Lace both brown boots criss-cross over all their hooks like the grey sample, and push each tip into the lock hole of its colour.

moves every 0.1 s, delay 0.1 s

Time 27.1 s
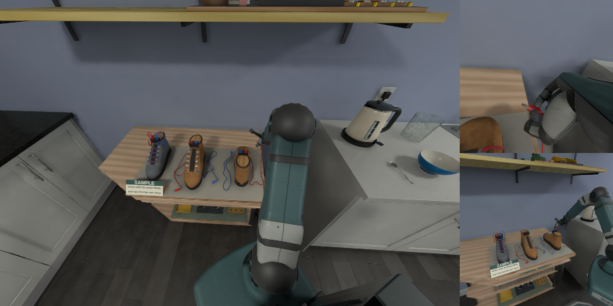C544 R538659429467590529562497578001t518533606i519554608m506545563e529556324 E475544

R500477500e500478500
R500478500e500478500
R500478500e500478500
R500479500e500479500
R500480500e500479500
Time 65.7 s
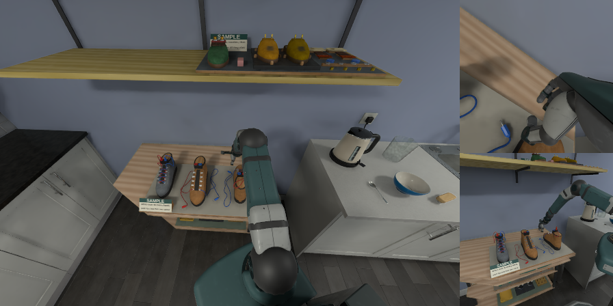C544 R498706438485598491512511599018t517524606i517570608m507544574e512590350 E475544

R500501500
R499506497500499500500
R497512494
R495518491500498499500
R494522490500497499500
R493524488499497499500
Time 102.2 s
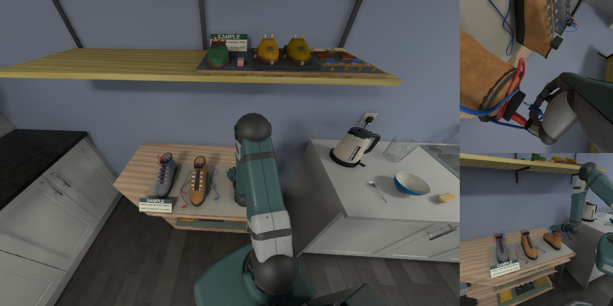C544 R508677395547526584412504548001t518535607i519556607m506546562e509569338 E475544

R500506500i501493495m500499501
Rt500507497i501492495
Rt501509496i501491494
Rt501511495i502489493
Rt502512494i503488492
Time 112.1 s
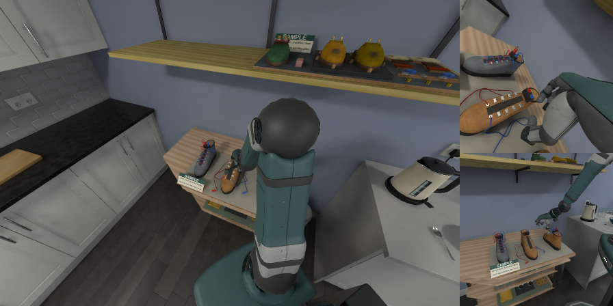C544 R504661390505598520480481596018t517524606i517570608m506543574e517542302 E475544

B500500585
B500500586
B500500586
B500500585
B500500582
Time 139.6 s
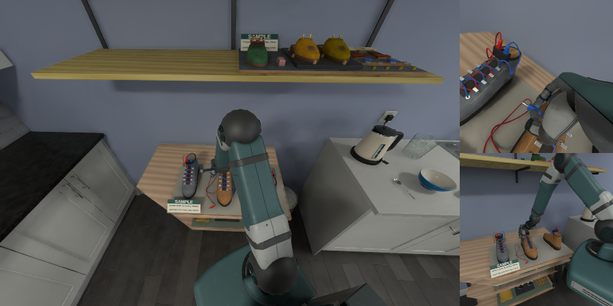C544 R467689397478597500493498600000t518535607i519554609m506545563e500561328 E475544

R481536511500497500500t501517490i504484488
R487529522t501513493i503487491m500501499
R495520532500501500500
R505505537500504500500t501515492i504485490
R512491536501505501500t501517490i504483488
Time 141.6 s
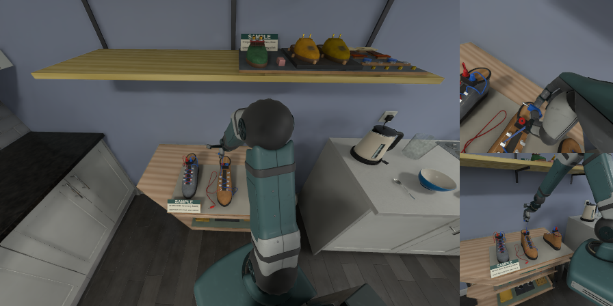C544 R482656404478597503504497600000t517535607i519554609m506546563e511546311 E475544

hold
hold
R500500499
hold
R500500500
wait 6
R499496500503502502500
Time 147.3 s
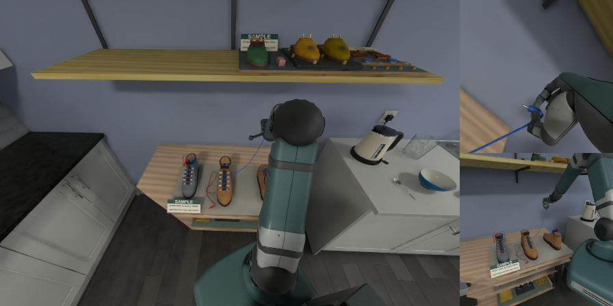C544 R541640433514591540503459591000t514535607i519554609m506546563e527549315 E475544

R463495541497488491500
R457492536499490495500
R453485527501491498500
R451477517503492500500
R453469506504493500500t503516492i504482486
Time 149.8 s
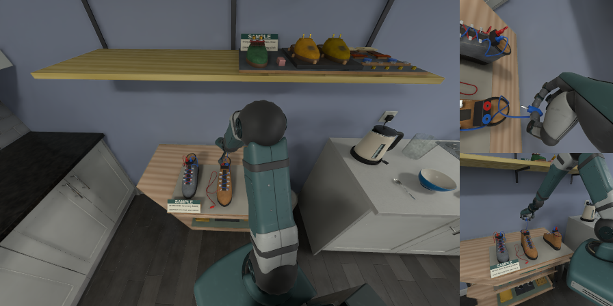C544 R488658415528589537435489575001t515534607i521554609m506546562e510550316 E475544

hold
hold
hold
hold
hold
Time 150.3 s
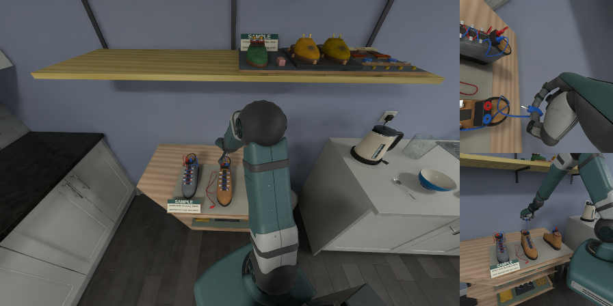C544 R488658415527589537434489575001t515534607i521554609m506546562e510550316 E475544

hold
hold
hold
hold
hold
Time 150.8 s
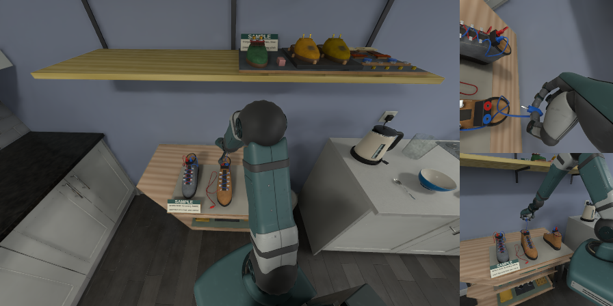C544 R488658415527589537435489575001t515534607i521554609m506546562e510550316 E475544

hold
Rt503509495i500491493m500500501
hold
hold
hold
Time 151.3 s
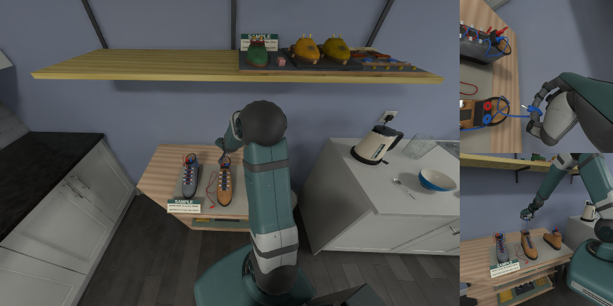C544 R488658415527589537435489575001t516534607i521554609m506546563e510550316 E475544

hold
hold
hold
hold
hold
R501502500503497497500
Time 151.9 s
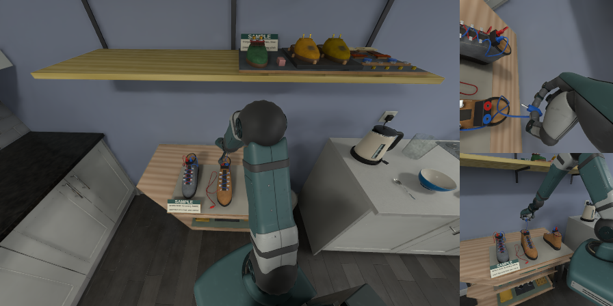C544 R488658415527589537435489575001t516534607i521554608m506546563e510550316 E475544

R501505500506495495500
R501509499509493493500
R501510498511492492500
R502511498512491490500t502508496i499491494
R502512498513491489500
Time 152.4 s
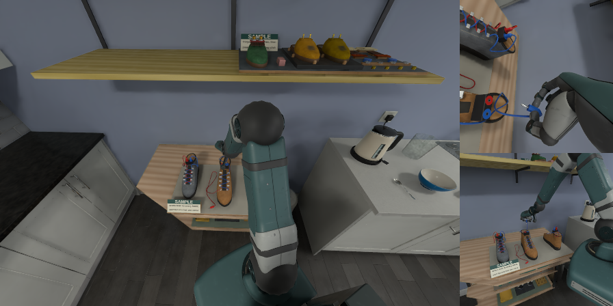C544 R489661415531581550427487567001t516534607i521554608m506546563e509551318 E475544

R501513498513491489500
R501514497513492489500
R501514497514492489500t501508497
R502513497514493488500
R501514496514493488500
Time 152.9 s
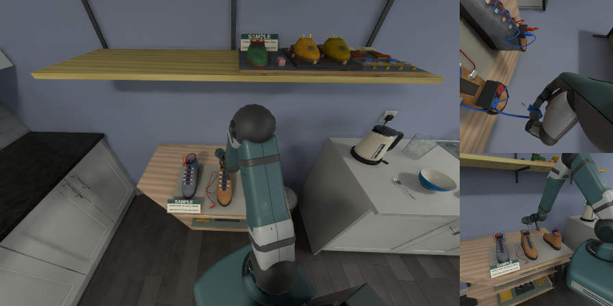C544 R490666415536560572415489552001t517534607i519554609m507546563e507556325 E475544

R501514496514494488500
R500515496513495488500
R500515497512495489500
R499513497511496490500
R499509498509497493500
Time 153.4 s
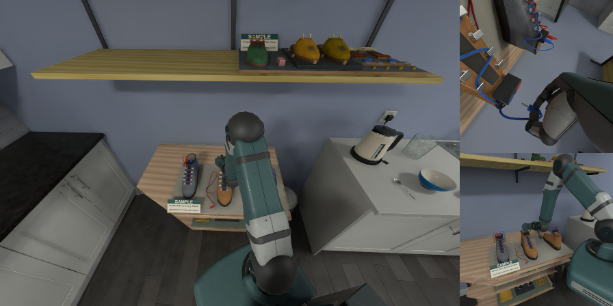C544 R490673414538533587409497541001t517534607i519554609m507546563e503567335 E475544

R499505498505499496500
hold
hold
R500500500500500500500
hold
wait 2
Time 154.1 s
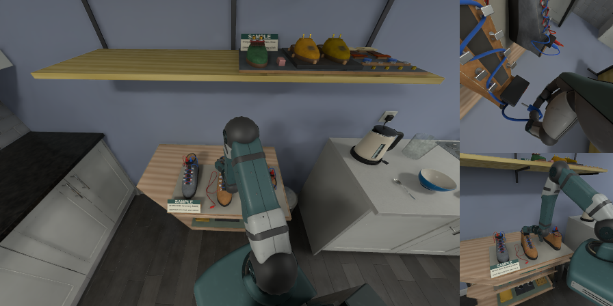C544 R490675413537523590408500538001t517534607i519554609m507546563e502572338 E475544

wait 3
R501499501498501503500
R501500502496502505500
R501502502
R501504501
R500506500
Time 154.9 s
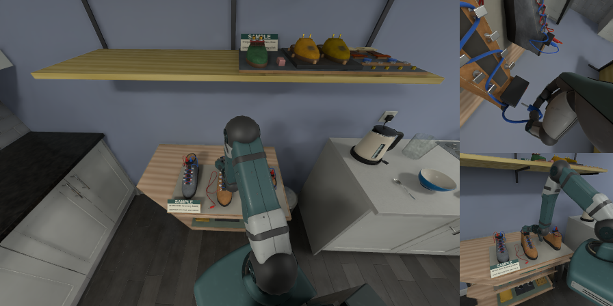C544 R490675414538528588408497540001t517534607i519554609m507546563e502571338 E475544

R500508500t500508497
hold
R500502500
hold
hold
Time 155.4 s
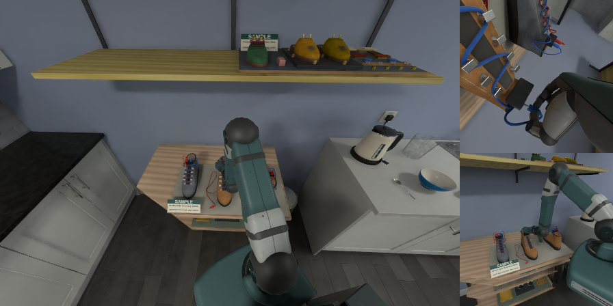C544 R490678414538528588408497540001t516534607i519554609m507546563e502573339 E475544

hold
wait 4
R500503500501501504500
R500506500502501506500t500509496i502490493
R501508500502501505500t500510495i502489492
R501508500t501512494i502487491
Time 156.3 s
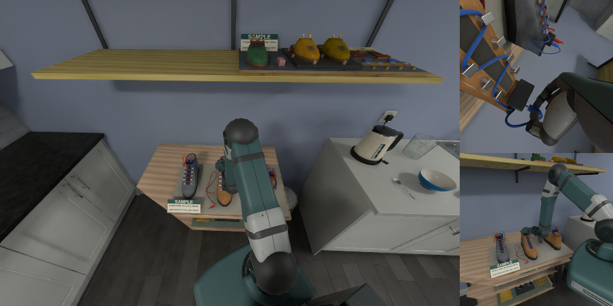C544 R490679414537528588409493541001t516534607i519554609m506546563e502575341 E475544

R501508499t503513494i501486491
R501508499t504514493i501485489
R501507500t505516492i503483487
R501506500t505517491i504481486
hold
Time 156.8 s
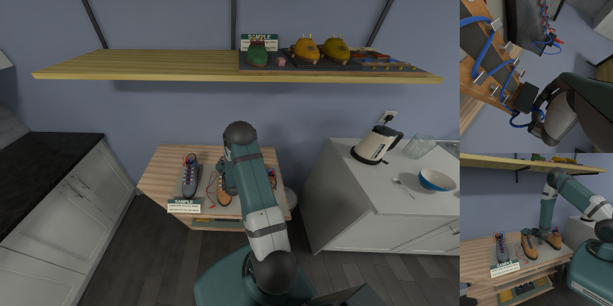C544 R490681414537528589409491541000t513535606i519555609m507546563e501578343 E475544

R502506500
hold
hold
hold
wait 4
R500501500
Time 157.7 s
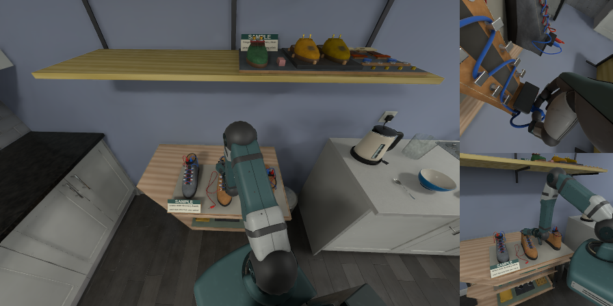C544 R491681414537528589409490541000t513535606i519555609m506546563e502578343 E475544

R499498501
R499497501
R499497501
hold
hold
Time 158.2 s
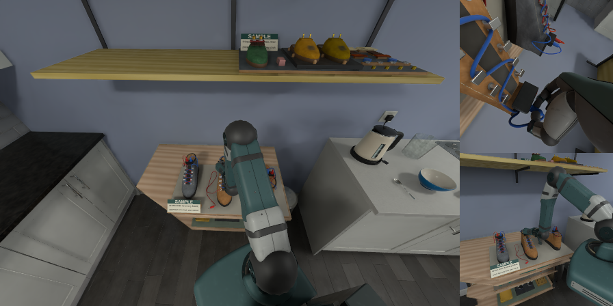C544 R490681413537528588409491541000t515535606i519554609m506546563e502577342 E475544

hold
R500500501
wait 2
Rt504514493i503485489
Rt501505498i501495497
Rt500499500i500501500
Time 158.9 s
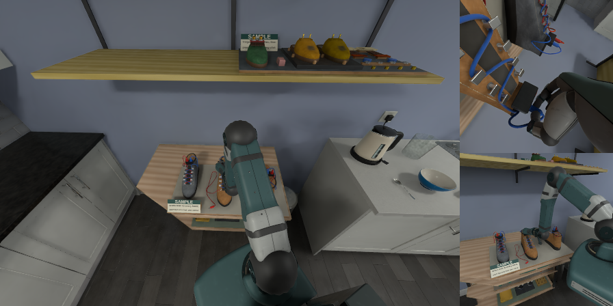C544 R490681413537528589409491541000t515535606i519554609m506546563e501577342 E475544

Rt500497500i500503500
R500500501t500495500i499505500
Rt501492500i498512499m500499505
Rt502491501i498510499m500498507
Rt502498500i499505499m500498507
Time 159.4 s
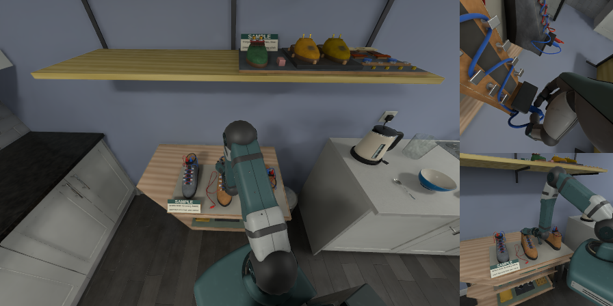C544 R490680414537528589409491541008t515529606i518560609m507545564e501577342 E475544

Rt502502500m500499506
Rm500500505
Rt501503500
hold
R499500499
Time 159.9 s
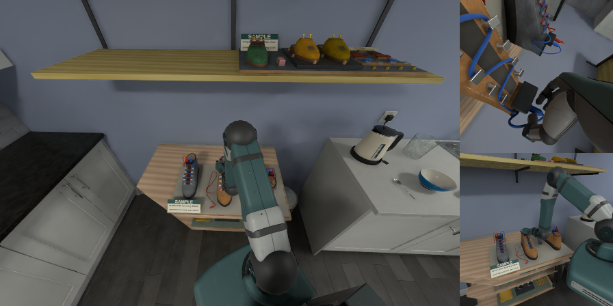C544 R490681414537528589409491541011t517528607i517566608m507543574e501577342 E475544

R498498498
R497494495500499500500t499495500i499505500
R495488490
R495482487500498500500
R495472487i500501500
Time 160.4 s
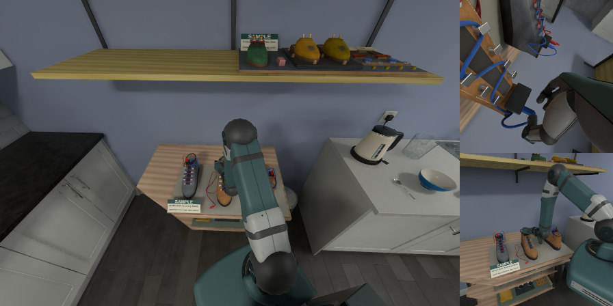C544 R488677411536528589409491539017t517525607i517570608m507544574e501575340 E475544

R497467488500499500500
R499477492
R500491497
R500500501500500499500
hold
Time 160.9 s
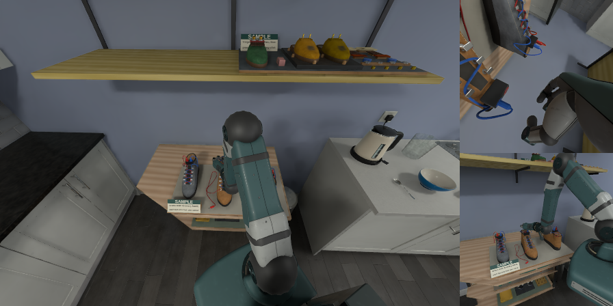C544 R487667407534528590408491538018t517524607i517570608m507544574e502564332 E475544

R500500500500500500500
R500500499
R499503496497500503500
R498507492494501506500
R497511488490502510500
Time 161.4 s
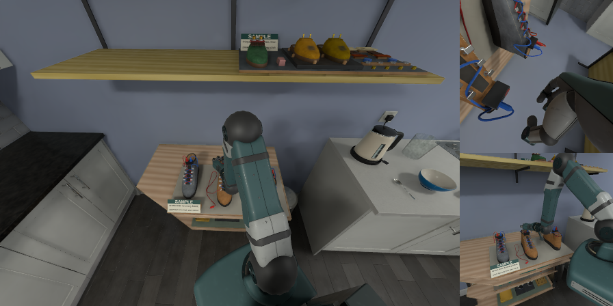C544 R487668406534531589408490538018t517524607i517570608m507544574e502564332 E475544

R496514485488503512500
R496516483486503513500
R495517482486504513500
R495517482486504513500
R495517482486505513500
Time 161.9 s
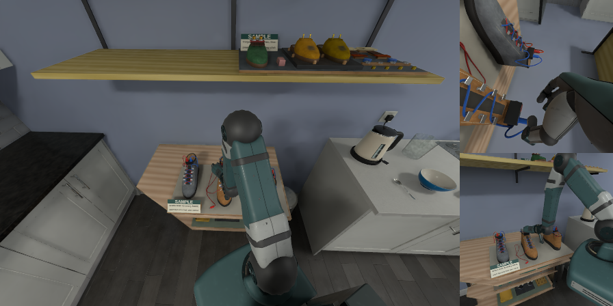C544 R485677397528557577414480547018t517524607i517570608m507544574e501562330 E475544

R495516482486505513500
R495516482486506513500
R495517482485507512500
R495518481485507512500
R494517481486507512500
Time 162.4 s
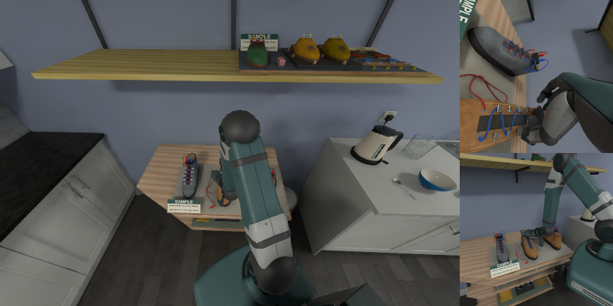C544 R482686387520580557425475561018t517524607i517570608m507544574e500562329 E475544

R494517481486508511500
R495517482486508511500
R495518481486509511500
R495519480487510511500
R495519480487510511500
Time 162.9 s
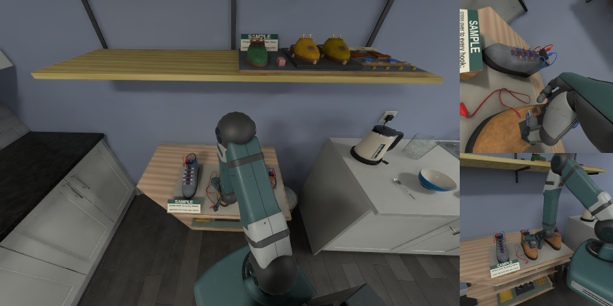C544 R479696376509594533441478578018t517524607i517570608m507544574e498564330 E475544

R494518480488511511500
R494519479488511511500
R494519479488511511500
R494520479488512511500
R494520479489512510500
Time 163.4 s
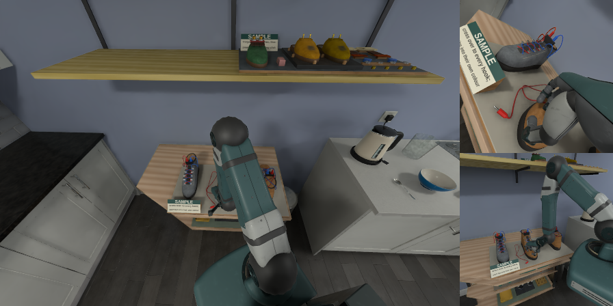C544 R476706365494599512462487591018t517524607i517570608m506544574e494569333 E475544

R495519480490511510500
R496516482491510508500
R496512486493508506500
R497506493
R499502498499501501500
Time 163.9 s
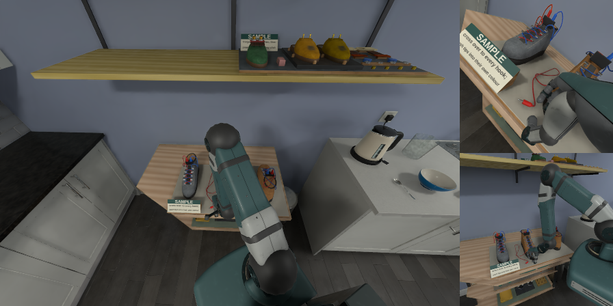C544 R473714355481598498479497598018t517524607i517570608m506544574e489576337 E475544

R500500500
hold
R500501501
R498504504500501501500
R496507509
R494512514500501501500
R493515517500501501500
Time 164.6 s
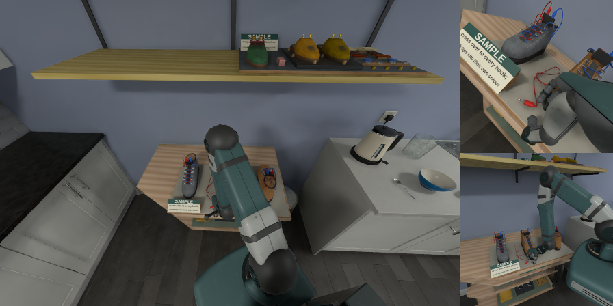C544 R472716357480598499481497598018t517524607i517570608m507544574e488578338 E475544

R494516516500501501500
R495514513500501501500
R497513508500501501500
R499511504
R500509501
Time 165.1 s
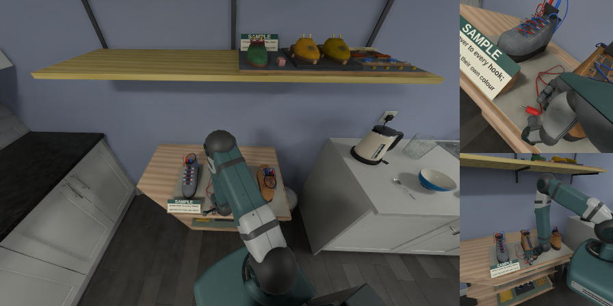C544 R469724364478598499483497598018t517524607i517570608m507544574e486586341 E475544

R500506501
R500504500
hold
Rt501505500i501495500
hold
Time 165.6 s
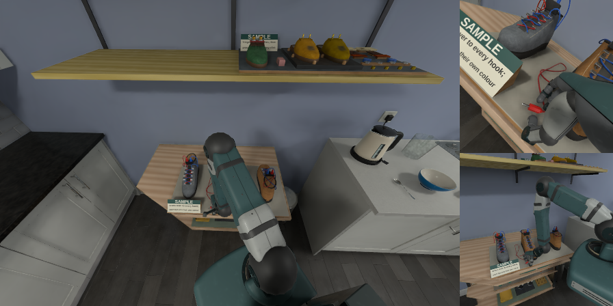C544 R468726364478598499483497598017t517524606i517570608m506544574e486588343 E475544

Ri501495500
Ri500495500
Ri500495500
Ri500495500
Rt500498501i501495500
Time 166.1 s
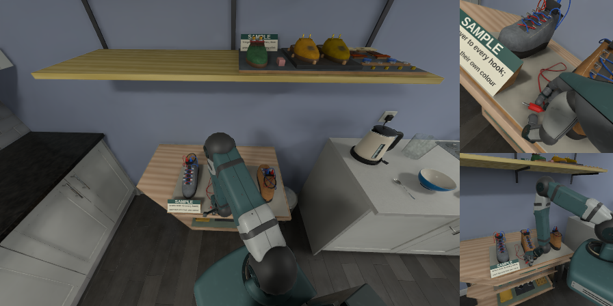C544 R469726364478598498483498598011t517527606i518562608m507544574e486588343 E475544

Ri501495500
Ri501495500
Ri501495500
Ri500495500
Rt500501500i500499499
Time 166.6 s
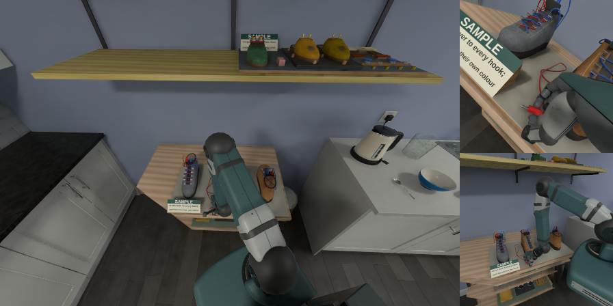C544 R468726364478598499483497598009t517526606i519555608m507544574e486588343 E475544

Rt500505499i500497497m500500499
Rt501510498i501494496m500500497
Rt501511497i502491495
Rm500500497
Rt500509496i502489494m500500497
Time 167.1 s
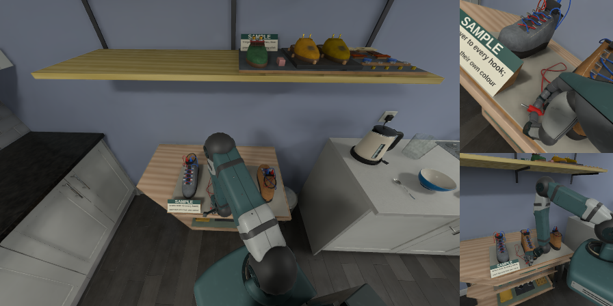C544 R469726364478598499483498598002t518531606i519553607m507544572e486588343 E475544

Rm500500497
Rt499507496m500500497
Rm500500497
hold
Rm500500497
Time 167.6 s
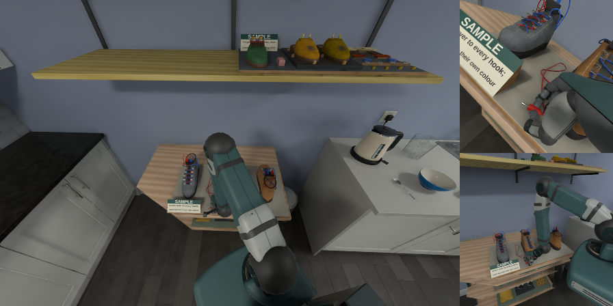C544 R469726364478598499483497598000t519533606i520553608m507544567e486588343 E475544

hold
hold
Rm500501498
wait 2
R500498500501499499500t500511493i503484489
R501493499503496498500t500513492i503482488
R501486497506493497500t500512492i503483488
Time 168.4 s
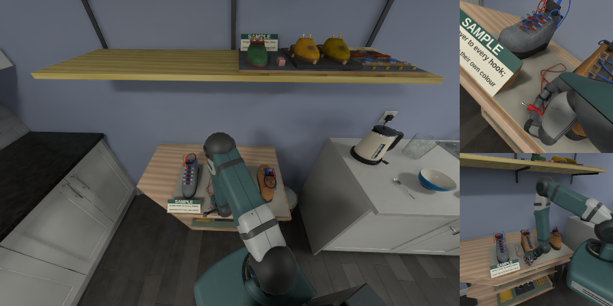C544 R469726364479598500482496598001t519533606i519553608m507545563e486588342 E475544

R501478496509492497500t499507495i503487491m500501499
R498471503510493498500t499503497i502490494
R493468512509496500500
R488472522506499502500
R486477530504502503500m500499500
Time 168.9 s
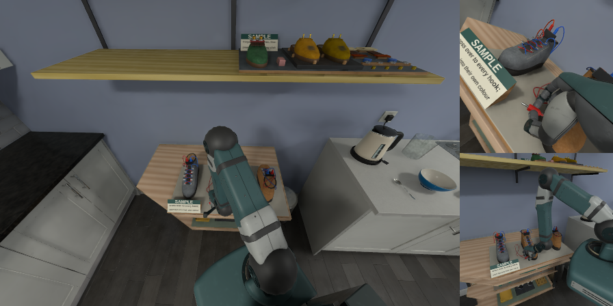C544 R467713367481597512471483594002t519533607i519553609m507546562e487580338 E475544

R491480535502504503500
R501481533501505502500
R518482522501507501500
R533485509500509501500
R542490502499512502500
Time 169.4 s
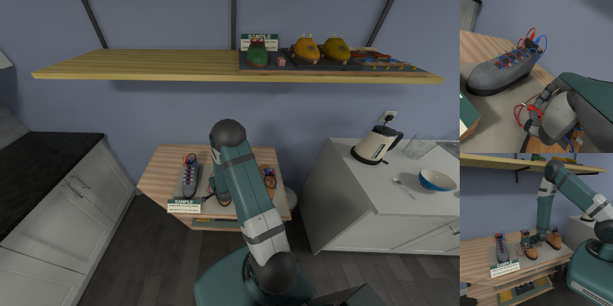C544 R469703381478596517480479596001t519533607i519553609m507545562e493572335 E475544

R545495501499513503500
R544500501499515505500t498504496i502489493
R542504501498517507500
R541507502498518508500t498506496i502488492
R541509505499518508500t498505496
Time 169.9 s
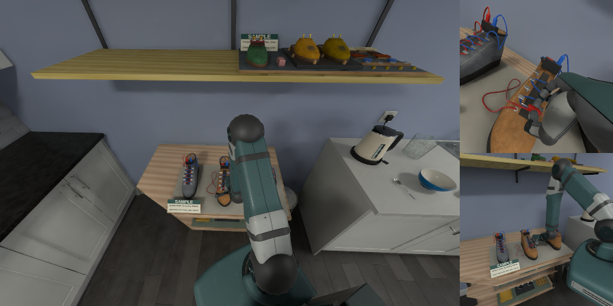C544 R490702381474595520508482598001t518533607i520553609m507545562e505569337 E475544

R540506512499516506500
R538503519499514504500t499504496i501489493
R532502527500510502500t500505496i502488492
R524505534500507501500t499505496
R512509539
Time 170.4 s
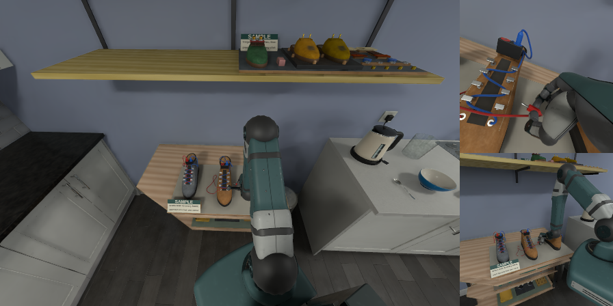C544 R507704391471592526532484593001t518533607i519553609m507545562e516573342 E475544

R501511539
R492500535501498499500t499506495i503487491
R487485529501496498500t501512493i503485490
R487470514500495497500t501511494i503485491
R490462498500494495500t500507496i502489494
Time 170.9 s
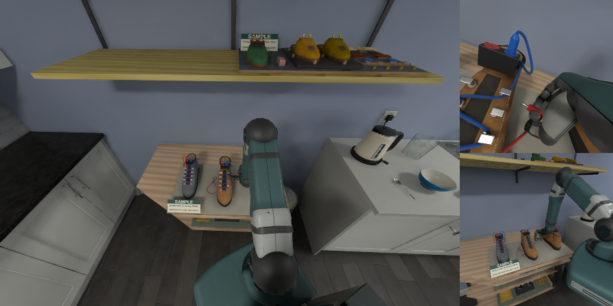C544 R506703408472593525530484594001t518533607i519553609m507545562e516576344 E475544

R489460486501491493500
R485463481501488491500
R479469478501487491500t501509494i502487491
R472475476501487492500t501511493i502485490
R466482477500487495500t501513492i503484489
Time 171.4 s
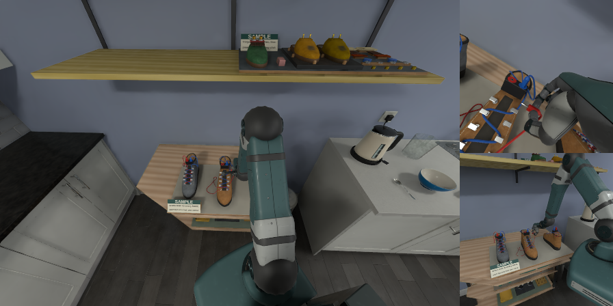C544 R498685400481596522510479597001t518533607i519553609m507545562e513560330 E475544

R461489480500488497500t501514491i504483488
R457498486500489499500t501516490i504481486
R455506491500490500500
R456515496500491501500
R460522499500492501500
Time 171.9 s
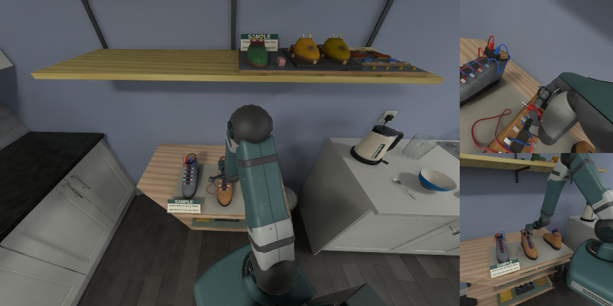C544 R478683392481596519489479597000t519534607i519553609m507545562e505556324 E475544

R466529499500493500500
R471534500500494500500
R476537503500496500500
R481536510500497501500
R488529522500500501500
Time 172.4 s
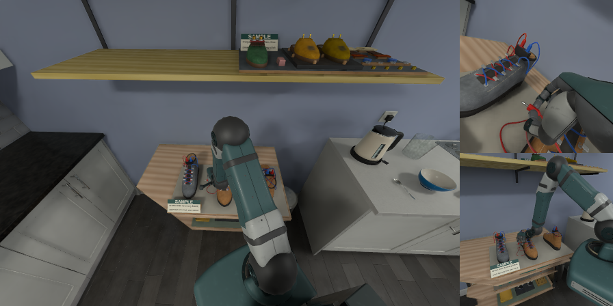C544 R463699393479596516479479596000t519534607i519553609m507545562e494569334 E475544

R494520532500502500500
R504506537500503500500
R512492535501505500500
R514475523t500515491i504482487
R512464508500503500500t499511493i503486490
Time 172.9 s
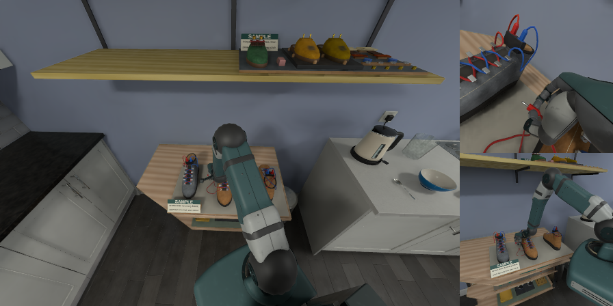C544 R463704409479596517484479596000t519534607i519553609m507545562e494579341 E475544

R511459495t498507496i502489493m500501500
R511459488500501500500
R513460486500501500500t499509495i503487492
R515460487500502500500t500511493i503485490
R517461488500503500500t500512492i503484488
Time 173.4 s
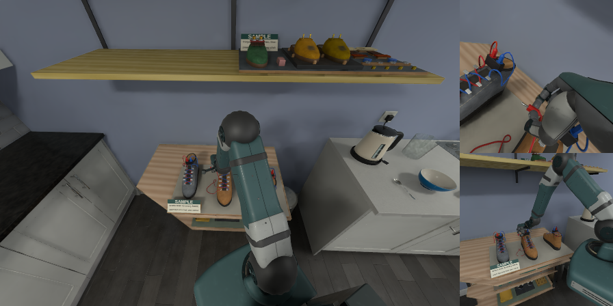C544 R469683406480596518487479597001t518533607i519553609m507546562e500563330 E475544

R519462488500503500500t500514491i504482487m500499501
R520462489500503500500t500516490i504481485
R520463491499503500500
R518468493499503500500
R514475495500502500500
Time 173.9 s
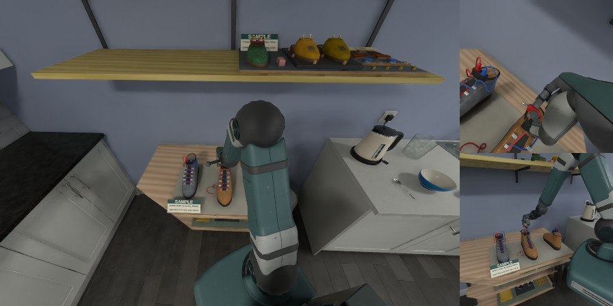C544 R479663400480596519492479597000t518533607i519553609m507545563e508549314 E475544

R509486497500501500500
hold
R501500500
hold
hold
